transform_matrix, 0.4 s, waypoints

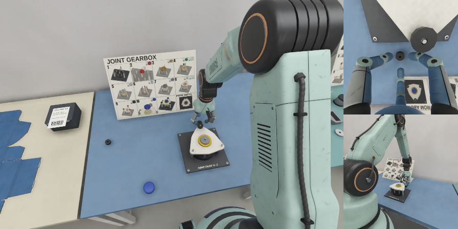R 470 -22 49, -1 0 -100, 52 86 0, 40, tips 0 -28 146, 24 14 147, -25 14 147. Base. Camera 43 197 700, 59 -11 -80, -18 -98 0
matrix: -0.856 0.517 -0.007 0.470 0.517 0.856 0.004 -0.022 0.008 0.000 -1.000 0.049; gripper: 0.040; thumb: 0.000 -0.028 0.146; index: 0.024 0.014 0.147; middle: -0.025 0.014 0.147
base: 0.000 0.000 0.000

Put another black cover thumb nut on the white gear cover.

matrix: -0.855 0.519 -0.004 0.472 0.519 0.855 0.004 -0.024 0.005 0.001 -1.000 0.019
